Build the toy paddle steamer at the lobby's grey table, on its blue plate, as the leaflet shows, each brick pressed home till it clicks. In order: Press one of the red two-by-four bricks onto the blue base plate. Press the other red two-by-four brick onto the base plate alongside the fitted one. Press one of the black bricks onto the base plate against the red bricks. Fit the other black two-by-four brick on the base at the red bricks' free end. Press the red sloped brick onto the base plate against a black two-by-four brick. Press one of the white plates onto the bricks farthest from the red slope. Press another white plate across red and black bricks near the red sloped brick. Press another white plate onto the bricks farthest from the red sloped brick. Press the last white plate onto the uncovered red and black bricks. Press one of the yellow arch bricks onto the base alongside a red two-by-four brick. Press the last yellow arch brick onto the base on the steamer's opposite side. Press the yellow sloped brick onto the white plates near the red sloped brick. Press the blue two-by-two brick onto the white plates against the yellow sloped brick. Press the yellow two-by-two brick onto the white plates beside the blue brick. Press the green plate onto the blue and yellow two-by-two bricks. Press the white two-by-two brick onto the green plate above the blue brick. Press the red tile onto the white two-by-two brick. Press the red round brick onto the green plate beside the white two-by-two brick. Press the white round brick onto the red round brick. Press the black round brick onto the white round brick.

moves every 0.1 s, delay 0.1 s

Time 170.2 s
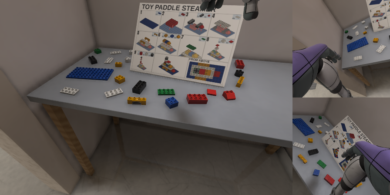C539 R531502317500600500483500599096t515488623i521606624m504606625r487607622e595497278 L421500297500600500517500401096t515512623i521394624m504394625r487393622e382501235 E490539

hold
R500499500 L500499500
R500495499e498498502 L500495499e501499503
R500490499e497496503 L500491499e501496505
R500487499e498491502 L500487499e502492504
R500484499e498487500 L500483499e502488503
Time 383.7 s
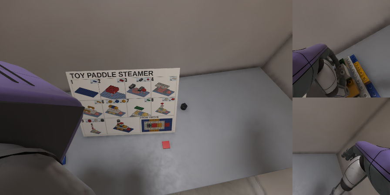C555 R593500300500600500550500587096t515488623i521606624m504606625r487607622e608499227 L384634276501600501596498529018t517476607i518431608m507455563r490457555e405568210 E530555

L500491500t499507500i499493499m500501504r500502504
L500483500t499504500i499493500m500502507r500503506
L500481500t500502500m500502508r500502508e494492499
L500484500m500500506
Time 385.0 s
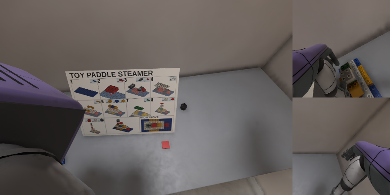C555 R593499300500600500550500587096t515488623i521606624m504606625r487607622e608499227 L384626276501600501596498529028t516483607i516423608m507457574r490459566e404564208 E530555

B506483510
B508480512
B509477513
B510474515
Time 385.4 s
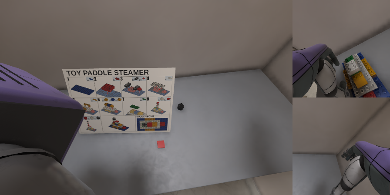C555 R593499300500600500550500587096t515488623i521606624m504606625r487607622e608499227 L384626276501600501596498529028t516483607i516423608m507457574r490459566e403564208 E530555

B511472516
B512470518
B513467519
B514465520
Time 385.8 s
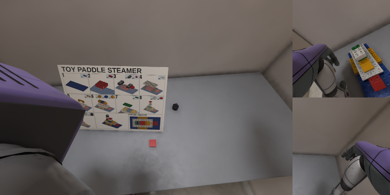C555 R593499300500600500550500587096t515488623i521606624m504606625r487607622e606499226 L384626276501600501596498529028t516483607i516423608m507457574r490459566e402564209 E530555

B515463521
B515463522
B515462522
B515462522
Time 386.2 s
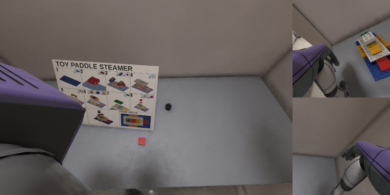C555 R593499300500600500550500587096t515488623i521606624m504606625r487607622e606499226 L384626276501600501596498529028t516483607i516423608m507457574r490459566e401564210 E530555

B515462522
B516462522
B515463522
B515463522
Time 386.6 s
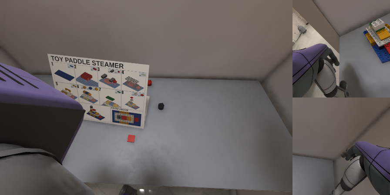C555 R593499300500600500550500587096t515488623i521606624m504606625r487607622e606499226 L384626276501600501596498529028t516483607i516423608m507457574r490459566e401564210 E530555

B514465520
B513467519
L499500500 B512469518
B511471517
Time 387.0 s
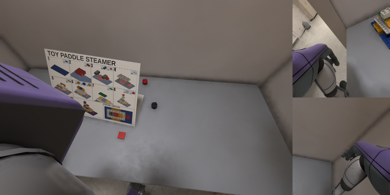C555 R593499300500600500550500587096t515488623i521606624m504606625r487607622e606499226 L384626276501600501596498529028t516483607i516423608m507457574r490459566e401564209 E530555

B510474515
B509477513
B508480511
B507484510
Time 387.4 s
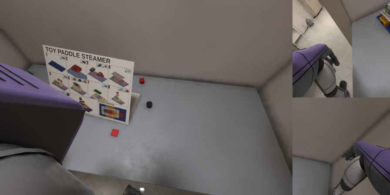C555 R593499300500600500550500587096t515488623i521606624m504606625r487607622e606499227 L384626276501600501596498529028t516483607i516423608m507457574r490459566e402564209 E530555

B505487508
B504490506
B502494503
hold
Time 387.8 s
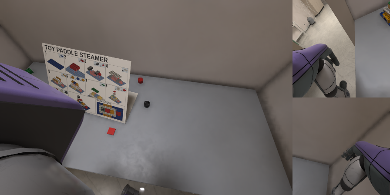C555 R593499300500600500550500587096t515488623i521606624m504606625r487607622e608499227 L384626276501600501596498529028t516483607i516423608m507457574r490459566e403564208 E530555

hold
hold
hold
hold
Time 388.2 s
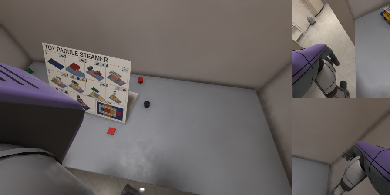C555 R593499300500600500550500587096t515488623i521606624m504606625r487607622e608499227 L384626276501600501596498529028t516483607i516423608m507457574r490459566e404564208 E530555

hold
hold
L509502504500505500500
L519504508500511500500
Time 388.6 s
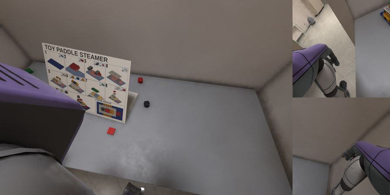C555 R593499300500600500550500587096t515488623i521606624m504606625r487607622e608499227 L385626276501600501596498528028t516483607i516423608m507457574r490459566e403564208 E530555

L527506512500517500500
L532507515500523500500
L534507516500527500500e489493507
L534507515500529500500e488492509
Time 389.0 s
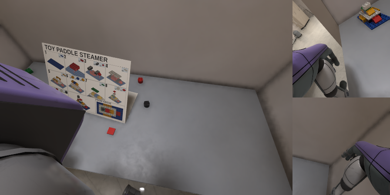C555 R593499300500600500550500587096t515488623i521606624m504606625r487607622e608499227 L397629282501600501600499499028t516483607i516423608m507457574r490459566e402564210 E530555

L533507515500529500500e486492511
L532507514500530500500
L531507514500531500500
L530506514500530499500
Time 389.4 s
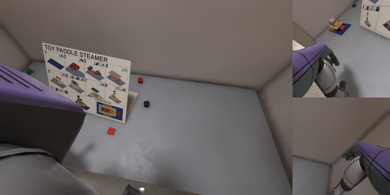C555 R593499300500600500550500587096t515488623i521606624m504606625r487607622e608499227 L411632288500600500590500456028t516483607i516423608m507457574r490459566e396561214 E530555

L531506514500530499500e485493518
L530506513500530500500e484493523
L529506513500530500500e484493525
L530506514500530499500e486495528
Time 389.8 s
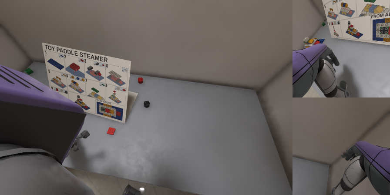C555 R593499300500600500550500587096t515488623i521606624m504606625r487607622e608499227 L424634294500600499560500420028t516483607i516423608m507457574r490459566e390559223 E530555

L531506514501530499500e489497531
L533507515501531499500e490498536
L535507515500531500500
L535507515500529500500
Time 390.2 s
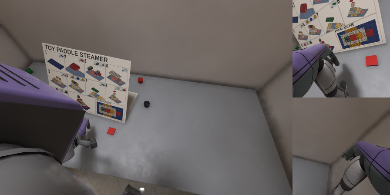C555 R593499300500600500550500587096t515488623i521606624m504606625r487607622e608499227 L437637300500600500524500403028t516483607i516423608m507457574r490459566e385558236 E530555

L534507516500526499500
L530506514500522499500
L525504511500517500500
L518503508500510500500
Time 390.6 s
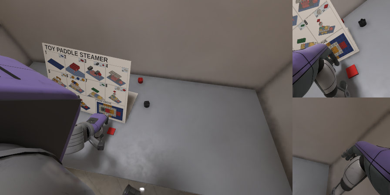C555 R593500300500600500550500587096t515488623i521606624m504606625r487607622e608499227 L452640306499600500482500402028t516483607i516423608m507457574r490459566e385560252 E530555

L510502505500505499500e503503513
hold
L500500500
hold
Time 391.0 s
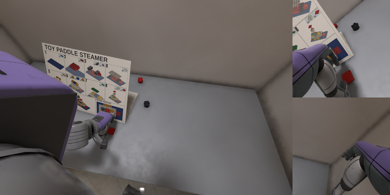C555 R593499300500600500550500587096t515488623i521606624m504606625r487607622e608499227 L456641308500600500475500403028t516483607i516423608m507457574r490459566e386561258 E530555

L500502500t500497500i500503500
L500513500t501494500i501505500
L500523500i501505500
L500522500i501505500
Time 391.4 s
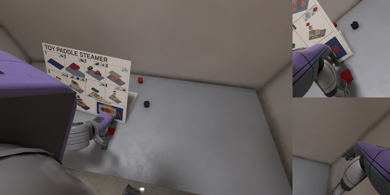C555 R593499300500600500550500587096t515488623i521606624m504606625r487607622e608499227 L456645308500600500475500403022t517479607i517427608m507457574r490459566e386563257 E530555

L500513500i500505500
L500506500i500505500
Lt499505500i500505500
Li500505500
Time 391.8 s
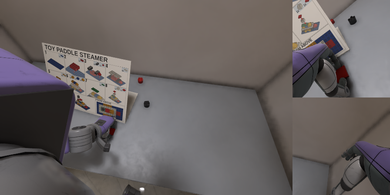C555 R593499300500600500550500587096t515488623i521606624m504606625r487607622e608499227 L456650308500600500475500403017t517476607i517432608m507457574r490459566e389567255 E530555

Lt500499499i500501499
Lt501493498i501502498m500500499r500500498
Lt501492498i501503498m500500497r500500497
Lt500495499i500503499
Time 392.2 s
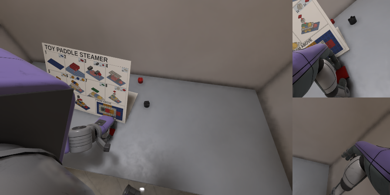C555 R593499300500600500550500587096t515488623i521606624m504606625r487607622e608499227 L456650308500600500475500403016t517477606i518434607m507457573r490459565e389567255 E530555

Li501505498m500500497r500500497
Lt500496499i501506498m500500497r500500497
Li501507497m500500497
Lt500495498i501508497m500500497r500500497
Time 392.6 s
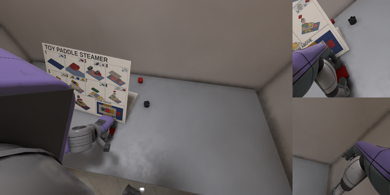C555 R593499300500600500550500587096t515488623i521606624m504606625r487607622e608499227 L456650308500600500475500403015t517475607i518433608m507457570r490459562e389567255 E530555

hold
L499499500t500494497i502509496m500500497r500499497
L498490500500498500500
L495479501500496500500
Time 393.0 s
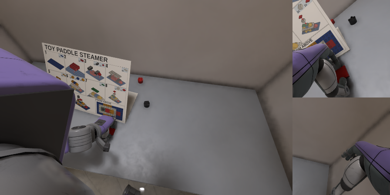C555 R593499300500600500550500587096t515488623i521606624m504606625r487607622e608499227 L456649308500600500475500403015t518475607i518433608m507457566r490459558e389567255 E530555

L482472504500493500500t499494497i501509496m500499498r500499498e486475505
L467470508500488500500
L453474511500483500500
L442481513500480500500
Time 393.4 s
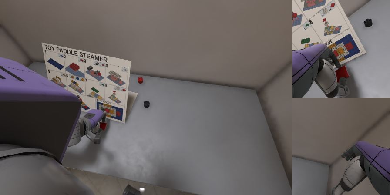C555 R593499300500600500550500587096t515488623i521606624m504606625r487607622e608499227 L445637311500600500490500401016t517475607i518433608m507456564r490458556e383557256 E530555

L437488514500478501500e491473481
L434491515500475501500e494479481
L434492516500474501500e498490477
L434493515500473501500e503503474
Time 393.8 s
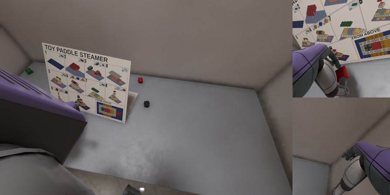C555 R593499300500600500550500587096t515488623i521606624m504606625r487607622e608499227 L422632316501600500519500402016t517475607i518433608m507456564r490458556e378544249 E530555

L434494515500472501500e505510478
L436494515501472501500e506514487
L435494515500472501500
L436494514500472500500
